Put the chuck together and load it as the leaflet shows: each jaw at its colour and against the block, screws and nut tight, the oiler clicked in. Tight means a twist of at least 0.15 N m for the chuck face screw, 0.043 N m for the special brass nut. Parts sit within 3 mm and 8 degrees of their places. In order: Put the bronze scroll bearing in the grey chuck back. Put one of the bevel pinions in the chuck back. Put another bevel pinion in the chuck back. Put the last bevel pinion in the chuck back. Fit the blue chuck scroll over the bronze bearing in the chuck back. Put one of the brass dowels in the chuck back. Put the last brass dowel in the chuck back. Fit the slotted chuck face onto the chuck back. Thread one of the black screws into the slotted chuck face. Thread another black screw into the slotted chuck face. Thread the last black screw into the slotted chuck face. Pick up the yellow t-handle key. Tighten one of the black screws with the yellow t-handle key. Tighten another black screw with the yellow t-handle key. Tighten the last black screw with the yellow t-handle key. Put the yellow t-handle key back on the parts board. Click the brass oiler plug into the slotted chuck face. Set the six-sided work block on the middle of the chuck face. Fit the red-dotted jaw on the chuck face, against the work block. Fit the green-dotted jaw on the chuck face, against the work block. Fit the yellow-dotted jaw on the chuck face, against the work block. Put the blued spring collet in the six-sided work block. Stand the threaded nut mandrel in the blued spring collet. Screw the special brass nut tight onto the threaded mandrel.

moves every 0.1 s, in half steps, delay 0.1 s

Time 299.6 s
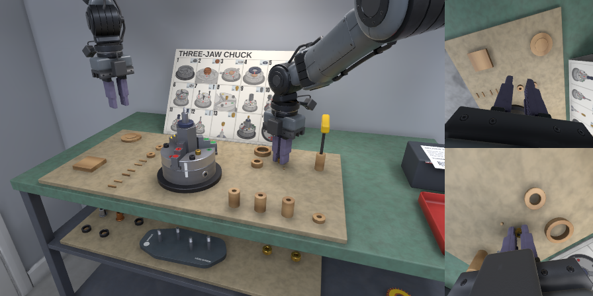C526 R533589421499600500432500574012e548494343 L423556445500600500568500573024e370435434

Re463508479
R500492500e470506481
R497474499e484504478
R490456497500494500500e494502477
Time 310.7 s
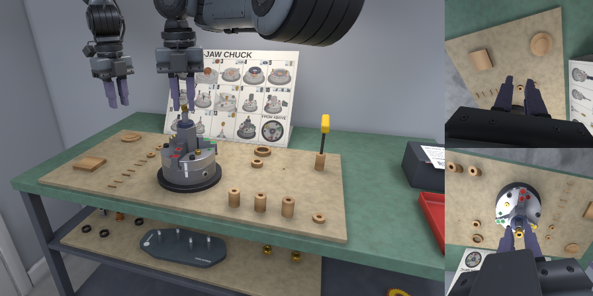C526 R474547407500600499403500474022e519494337 L423556445500600500568500573024e370435434

R500500500500388500500e502500499
R500500500500392500500e500500500
R500500500500404500500
R500498500501442502500
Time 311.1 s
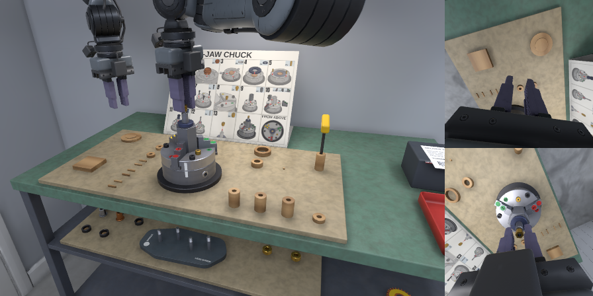C526 R474547407500600500452500413022e518494337 L423556445500600500568500573024e370435434

R500498500501482502478e503500497
R500500500500498500500
hold
hold
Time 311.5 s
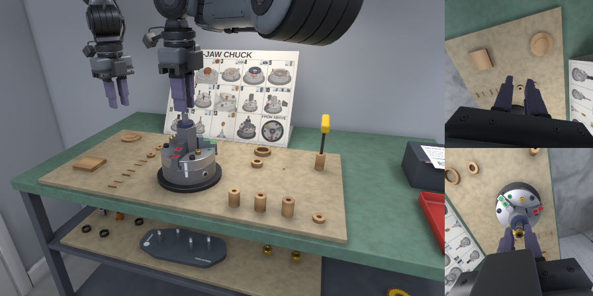C526 R474547407500600500459500409022e518494337 L423556445500600500568500573024e370435434

hold
hold
hold
hold
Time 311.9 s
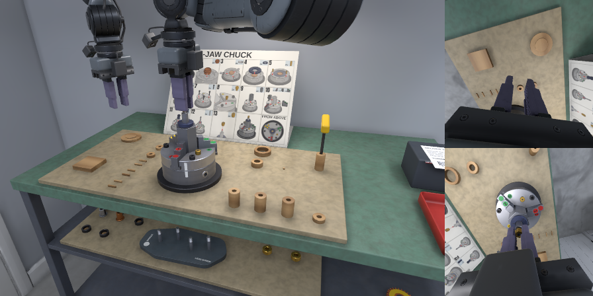C526 R474547407500600500459500409013e518494337 L423556445500600500568500573024e370435434

R500502500500504500500
R500504500500528500500
R502506499500556500500
R502508499500582500500
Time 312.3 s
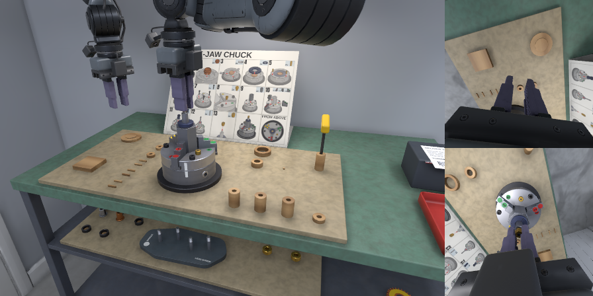C526 R474547407500600500441500419013e519494337 L423556445500600500568500573024e370435434

R500508500500602500500
R500508500500610500500
R502508499502612499500
R501508497502614499500
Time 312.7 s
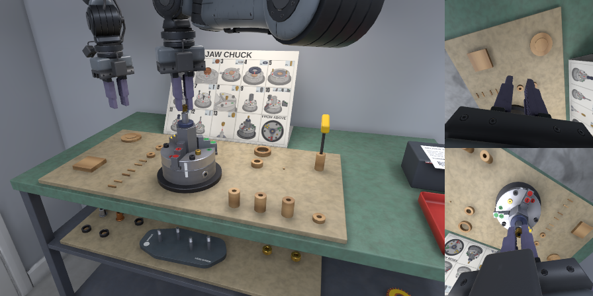C526 R474547407500600500401500487013e524495335 L423556445500600500568500573024e370435434

R499508498500614500500
R500508500500612500500
R500508500500612500500
R499508498500614500500
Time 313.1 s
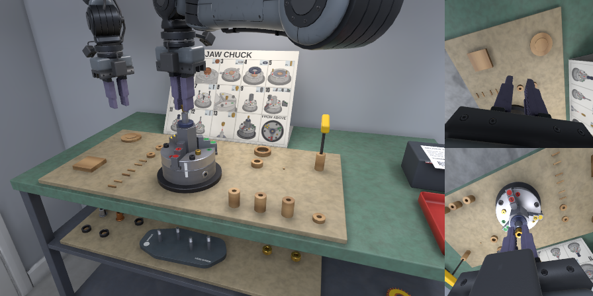C526 R474547407500600499425500566013e527496335 L423556445500600500568500573024e370435434

R499508498502614499500
R500508500502614499500
R500508500501612502500
R500508500501612502500
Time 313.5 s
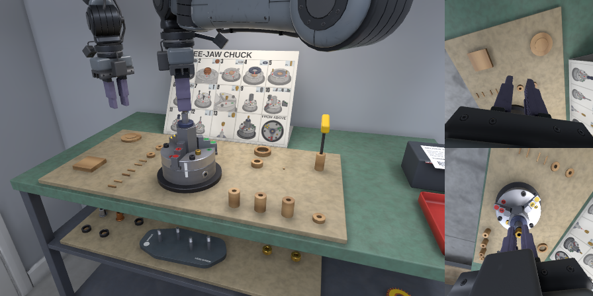C526 R474547407500600500490500600013e530496336 L423556445500600500568500573024e370435434

R500508500502614499500
R500508500500614500500
R500508500500614500500e504500518
R500508500502614499500e502498523
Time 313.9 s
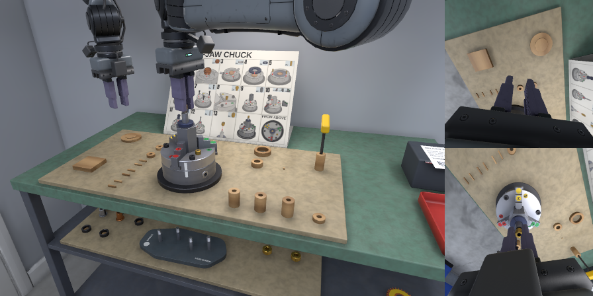C526 R474547407500600499569500573013e531496338 L423556445500600500568500573024e370435434

R500508500502612499500e499498522
R500508500500612500500e494496519
R500508500500614500500e492496520
R500508500500614500500e491496522
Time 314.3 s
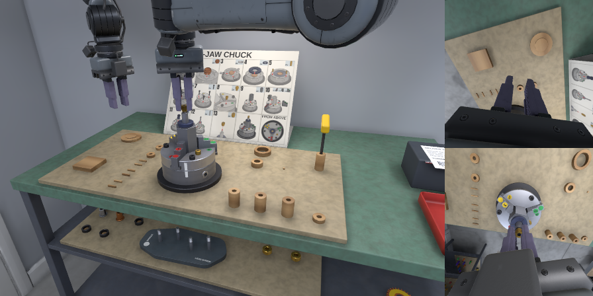C526 R474547407500600500599500485013e531495345 L423556445500600500568500573024e370435434

R502508499500614500500
R502508499500614500500
R500508500500614500500e493498505
R500508500500612500500e494500494
